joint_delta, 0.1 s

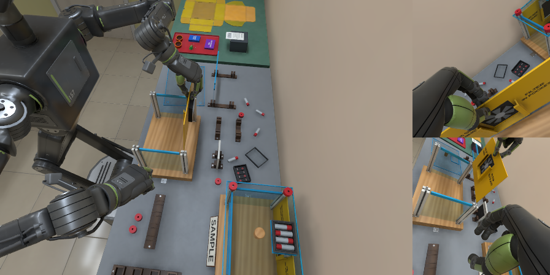R joints 63 85 -48 109 120 -73 -42, 390 -324 312, 3 8 -100, 42 90 9, 32, tips 16 23 124, 24 71 126, 6 70 125, -10 40 66, -21 39 60. L joints 98 20 -77 104 64 -97 78, 486 5 348, 0 0 -100, -100 3 0, 0, tips 15 -39 124, 24 -53 125, 9 -52 125, -10 -43 56, -22 -42 51. Torso joints 453. Base. Camera 581 -520 892, -3 55 -83, 99 10 3

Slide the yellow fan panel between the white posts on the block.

R500500500500500500500501t500499500m500501500r500500499l500500500 Lt500480492i499507498m496512493r500500500l501500500 B500500500
